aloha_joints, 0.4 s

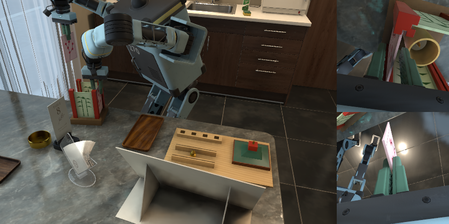R joints 147 55 -97 123 116 -97 40, 379 -233 353, -1 0 -100, 49 -87 0, 2. L joints 136 10 -118 116 100 -60 148, 362 11 153, -1 0 -100, 76 -65 0, 22. Torso joints 421. Base. Camera 841 1129 783, -54 -65 -53, -78 62 3
[2.378, 0.168, -2.057, 2.028, 1.752, -1.045, 2.577, 0.20, 2.563, 0.954, -1.685, 2.150, 2.028, -1.684, 0.695, 0.02, 0.421, 0.000, 0.000, 0.000]

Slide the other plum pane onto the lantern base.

[2.462, 0.260, -1.979, 2.073, 1.856, -1.129, 2.414, 0.21, 2.505, 0.782, -1.665, 2.071, 2.008, -1.635, 0.678, 0.00, 0.421, 0.000, 0.000, 0.000]
